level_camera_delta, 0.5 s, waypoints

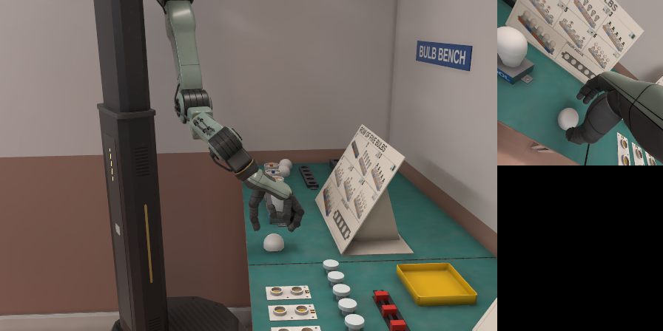R 59 521 1239, 0 100 1, 100 0 4, 72, tips 20 11 148, 31 101 150, 8 102 149, -13 48 80. Base. Camera 593, 0 28 96, 100 2 0

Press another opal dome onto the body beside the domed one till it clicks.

R500524500499500500501t500500500i500500500m500500500r500500500 B500500500
